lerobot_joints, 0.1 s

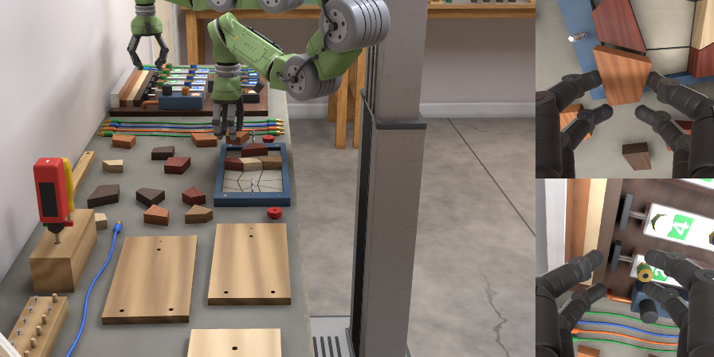R joints 34 24 49 26 138 122 -91, 535 -507 129, 0 0 -100, -97 -25 0, 38, tips 19 -27 147, 18 27 146, -18 27 146, -18 -27 146. L joints -52 -38 68 74 48 -131 -2, 277 -51 68, 0 0 -100, 21 98 0, 38, tips 19 26 147, 18 -28 147, -18 -20 145, -18 19 145. Torso joints 803. Base. Camera 203 1651 679, -1 -92 -40, -100 1 0
{"right_j1.pos": 34.2, "right_j2.pos": 24.4, "right_j3.pos": 48.5, "right_j4.pos": 26.0, "right_j5.pos": 137.6, "right_j6.pos": 122.4, "right_j7.pos": -91.0, "right_grip.pos": 30, "right_thumb_x.pos": 18.8, "right_thumb_y.pos": -27.3, "right_thumb_z.pos": 146.9, "right_index_x.pos": 18.4, "right_index_y.pos": 26.6, "right_index_z.pos": 146.4, "right_middle_x.pos": -18.4, "right_middle_y.pos": 26.9, "right_middle_z.pos": 146.4, "right_ring_x.pos": -18.4, "right_ring_y.pos": -27.3, "right_ring_z.pos": 146.4, "left_j1.pos": -52.0, "left_j2.pos": -38.4, "left_j3.pos": 68.4, "left_j4.pos": 74.2, "left_j5.pos": 47.6, "left_j6.pos": -131.4, "left_j7.pos": -2.5, "left_grip.pos": 30, "left_thumb_x.pos": 18.6, "left_thumb_y.pos": 25.9, "left_thumb_z.pos": 146.6, "left_index_x.pos": 18.4, "left_index_y.pos": -28.1, "left_index_z.pos": 146.7, "left_middle_x.pos": -18.4, "left_middle_y.pos": -19.5, "left_middle_z.pos": 144.7, "left_ring_x.pos": -18.4, "left_ring_y.pos": 18.9, "left_ring_z.pos": 144.6, "t1.pos": 802.6, "forward.pos": 0.0, "left.pos": 0.0, "turn_left.pos": 0.0}

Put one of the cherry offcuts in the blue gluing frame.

{"right_j1.pos": 34.2, "right_j2.pos": 24.4, "right_j3.pos": 48.5, "right_j4.pos": 26.0, "right_j5.pos": 137.6, "right_j6.pos": 122.4, "right_j7.pos": -91.0, "right_grip.pos": 30, "right_thumb_x.pos": 18.8, "right_thumb_y.pos": -27.5, "right_thumb_z.pos": 146.9, "right_index_x.pos": 18.4, "right_index_y.pos": 26.6, "right_index_z.pos": 146.7, "right_middle_x.pos": -18.4, "right_middle_y.pos": 27.0, "right_middle_z.pos": 146.3, "right_ring_x.pos": -18.4, "right_ring_y.pos": -27.6, "right_ring_z.pos": 146.4, "left_j1.pos": -51.9, "left_j2.pos": -38.4, "left_j3.pos": 68.5, "left_j4.pos": 74.2, "left_j5.pos": 47.8, "left_j6.pos": -131.5, "left_j7.pos": -2.5, "left_grip.pos": 18, "left_thumb_x.pos": 18.6, "left_thumb_y.pos": 21.8, "left_thumb_z.pos": 145.5, "left_index_x.pos": 18.4, "left_index_y.pos": -21.6, "left_index_z.pos": 145.7, "left_middle_x.pos": -18.4, "left_middle_y.pos": -21.7, "left_middle_z.pos": 145.7, "left_ring_x.pos": -18.4, "left_ring_y.pos": 21.1, "left_ring_z.pos": 145.6, "t1.pos": 802.6, "forward.pos": 0.0, "left.pos": -0.2, "turn_left.pos": 0.0}
